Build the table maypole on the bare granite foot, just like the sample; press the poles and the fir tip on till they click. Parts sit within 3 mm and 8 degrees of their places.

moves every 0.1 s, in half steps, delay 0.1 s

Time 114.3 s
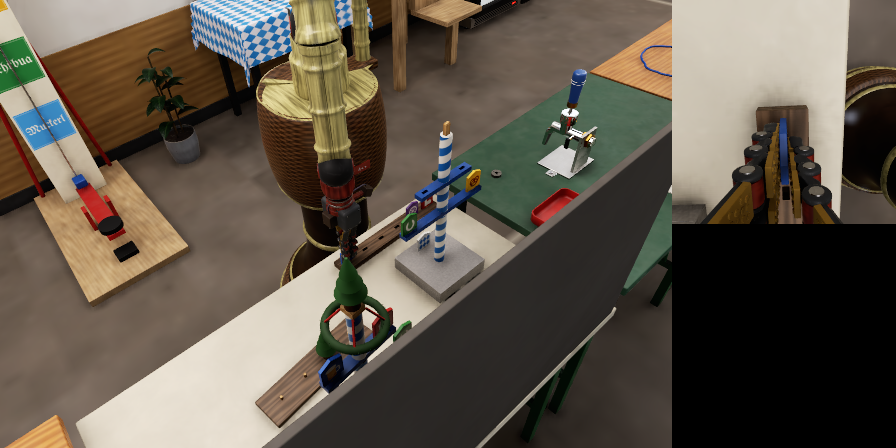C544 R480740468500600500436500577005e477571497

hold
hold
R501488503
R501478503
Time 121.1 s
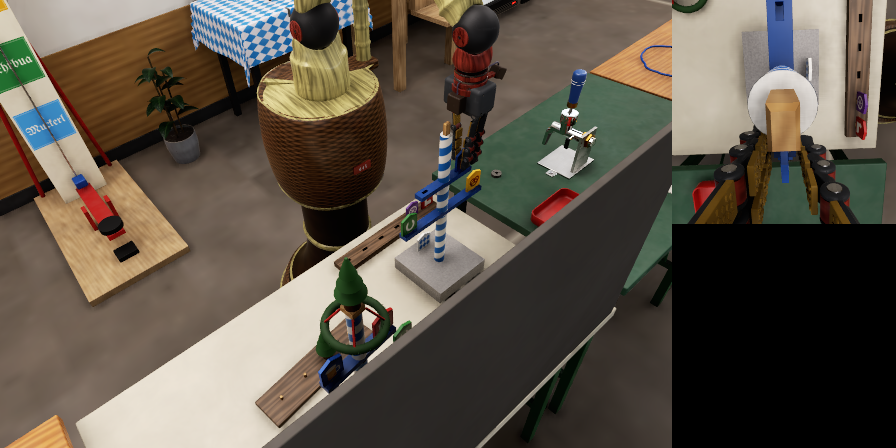C544 R550668469500600500437500578024e498536536

R494446511500496500500
R489448522502488501500
R482460534502480501500
R480476542500472500500
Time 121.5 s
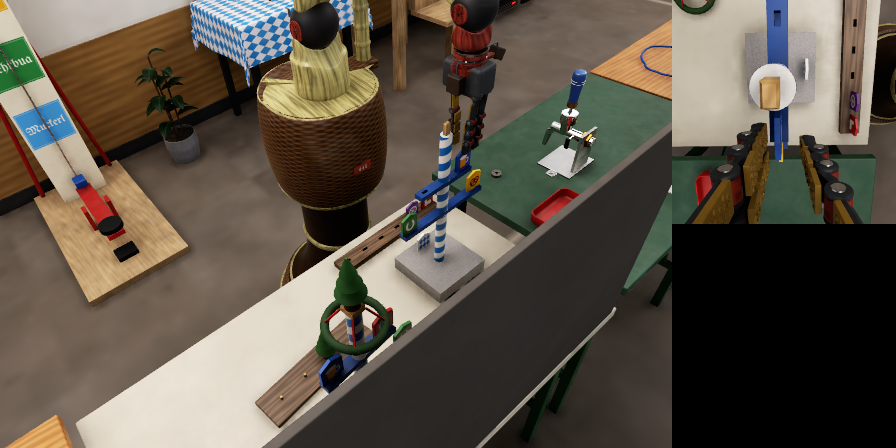C544 R549658472500600500432500574028e493532543

R480486542500466500500
R481494538502464501500
R485500533502462501500
R488504530501462498500
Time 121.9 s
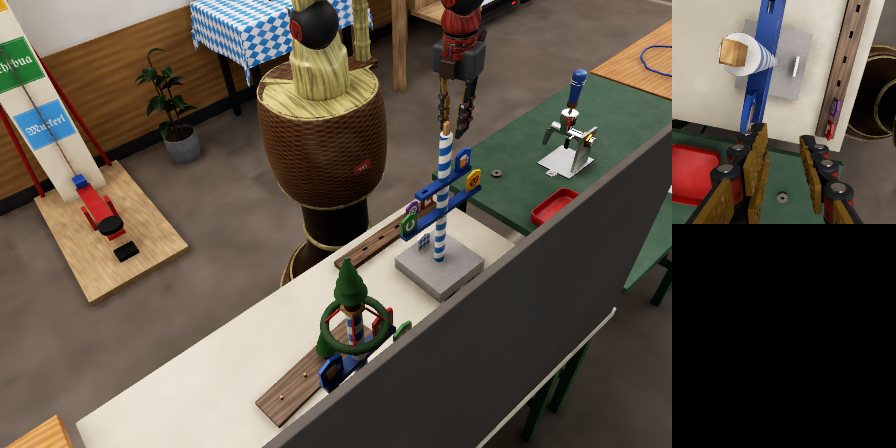C544 R545656481500600500416500554028e489530549

R489504528501464498500
R489504528502464501500
R489508528502462501500
R489510526500462500500
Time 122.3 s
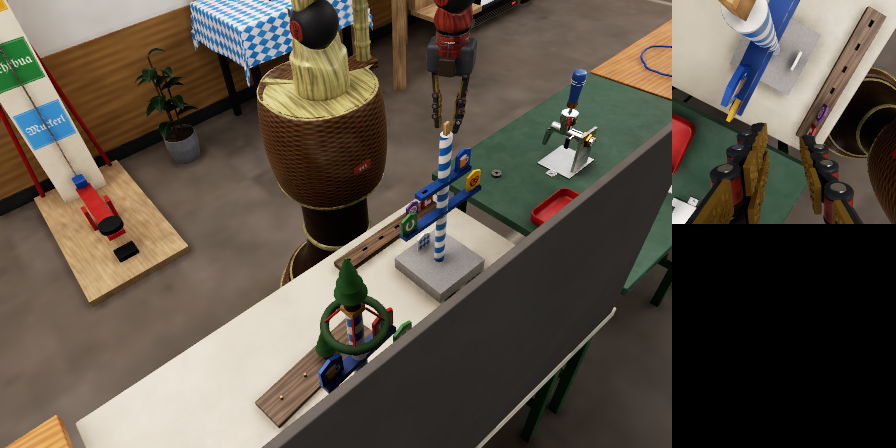C544 R543658487500600500404500528028e487529553

R489512526500464500500
R489514526500464500500
R490514524500462500500
R490514524501462498500
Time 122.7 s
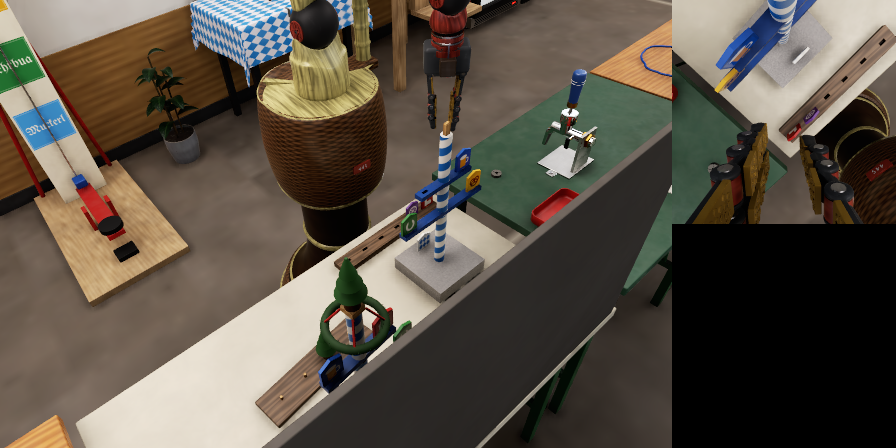C544 R542662493500600499400500496028e486529555

R491516522501464498500
R491518522500464500500
R492518523500462500500
R493518521500462500500
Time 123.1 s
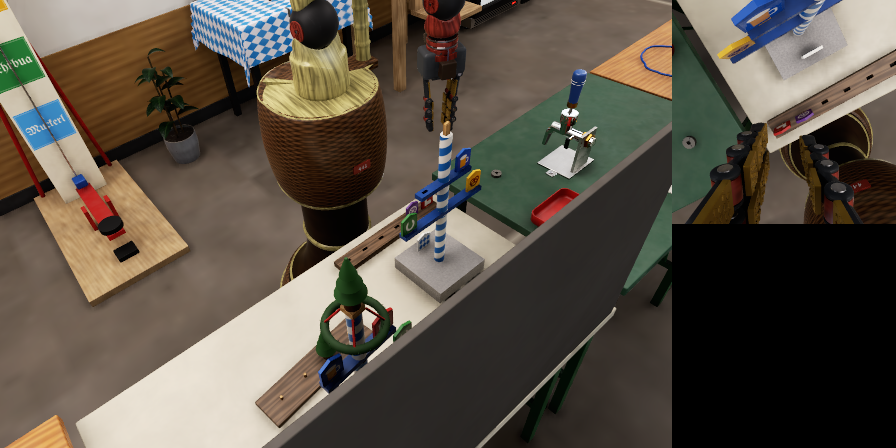C544 R540666497500600499404500472028e486529556

R493518521500464500500
R494520519502464501500
R494522519502462501500
R492522518501462498500
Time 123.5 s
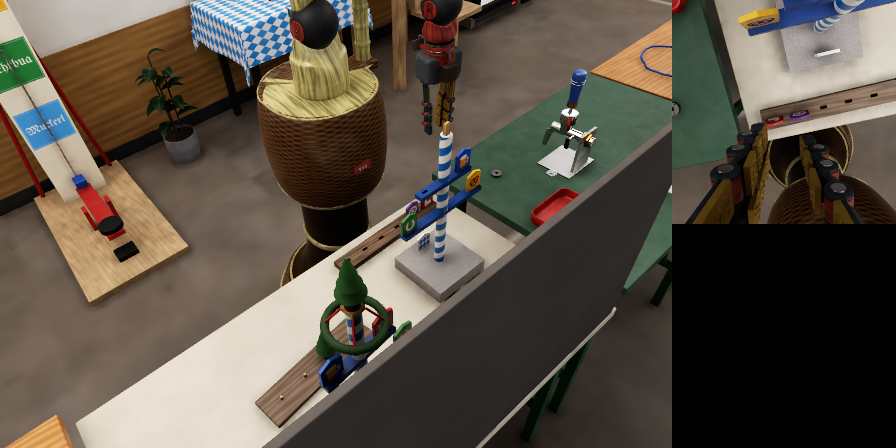C544 R540671502500600500416500446028e487530556

R492522518501462498500
R494520517500464500500
R494522517500464500500
R495524515501464498500
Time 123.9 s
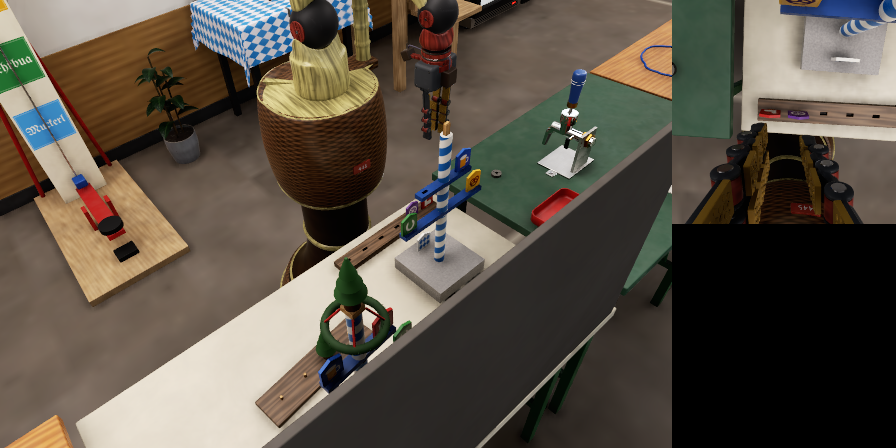C544 R539676505500600500435500424028e488531555

R493524515501462498500
R494524513500462500500
R496524513500464500500
R496524513500464500500
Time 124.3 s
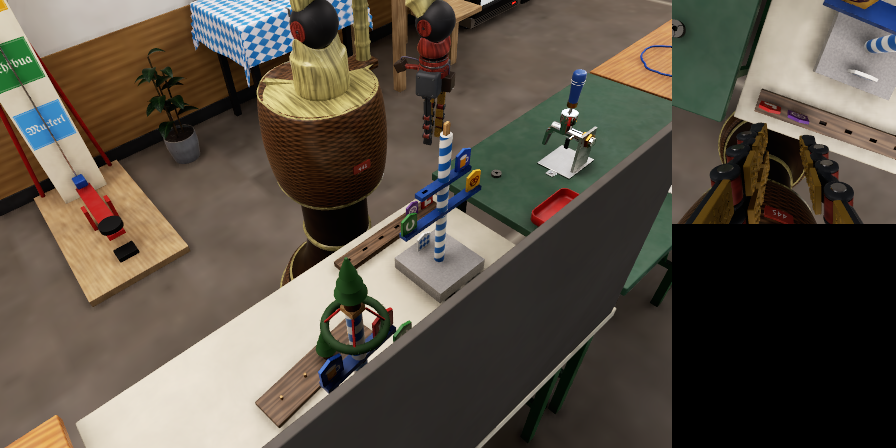C544 R538682508500600500459500409028e491533553

R496524513501462498500
R496524513501462498500
R494524511500464500500
R495524509500464500500
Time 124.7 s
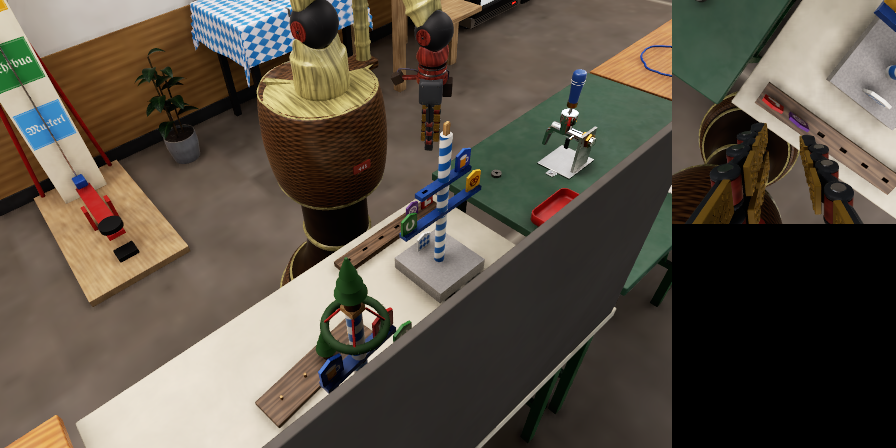C544 R538688511500600500486500401028e494535552

R497526509501462498500
R496526511501462498500
R495526509500464500500
R495526509498464499500
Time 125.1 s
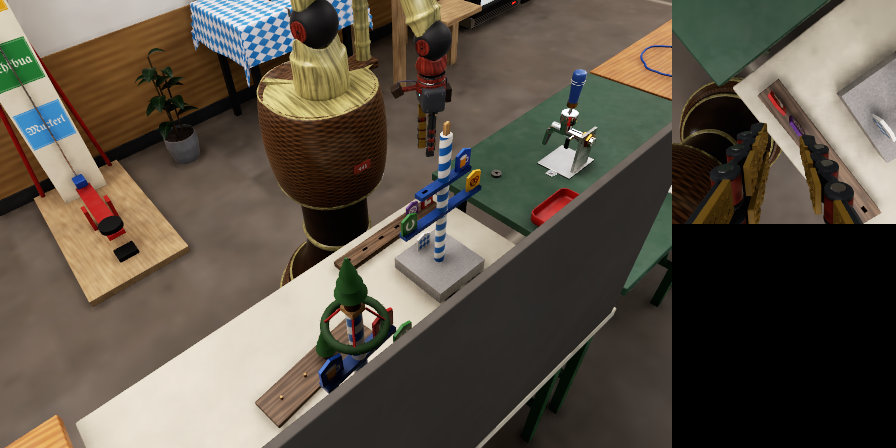C544 R538695513500600500514500401028e497537549

R496528507499462497500
R496528507501462498500
R497532508500464500500
R497538508500464500500
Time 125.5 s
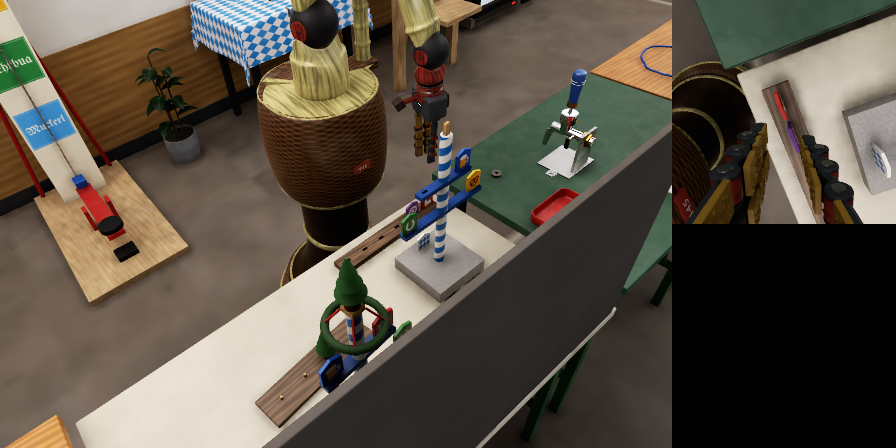C544 R538701514500600500542500409028e502541546

R496542507500466500500
R496544505501474498500
R496546505501482498500
R497534503498490499500
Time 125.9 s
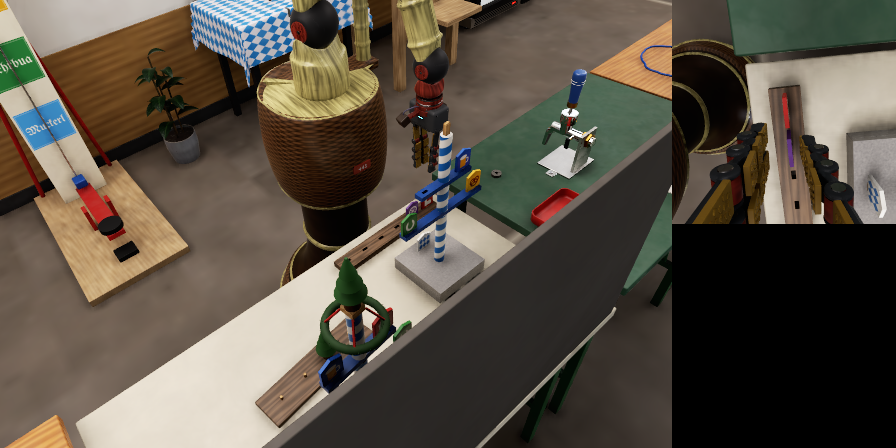C544 R538712516500600500561500421028e508547540

R497520501498494499500
R497508501
hold
hold
